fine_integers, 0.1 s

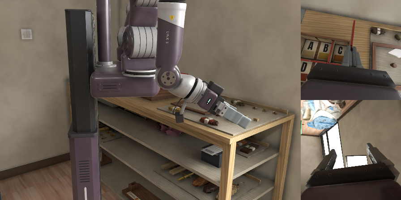R 295 -430 1055, 86 -12 -50, 13 99 -2, 94. L 387 641 1024, 59 31 -74, 46 -89 -1, 5. Base. Camera -55 -1078 1277, 16 96 -25, 99 -16 1
29495,-42996,105523,1245,20893,-975,9400,38699,64127,102406,-27025,-6478,-10381,530,0,0,0

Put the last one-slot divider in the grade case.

29493,-42987,105529,1256,20905,-976,9400,34507,68004,101727,-26611,-6352,-11057,30,3,-2,-1
